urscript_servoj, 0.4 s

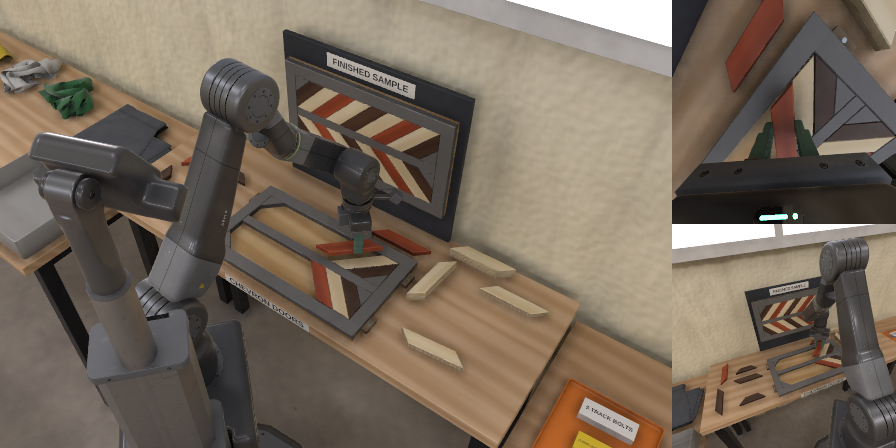R joints 54 41 91 0 49 41, 291 -428 57, 0 0 -100, -100 8 0, 30. Torso joints 478. Base. Camera -690 -170 1124, 70 -15 -70, -21 -98 -1
servoj([0.9383, 0.7126, 1.5805, -0.0059, 0.8497, 0.7149])
rq_move(185)
set_torso([0.478])
set_base([0.000, 0.000, 0.0000])

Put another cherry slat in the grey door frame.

servoj([0.9380, 0.7236, 1.5838, -0.0080, 0.8344, 0.7167])
rq_move(208)
set_base([0.000, 0.000, -0.0001])
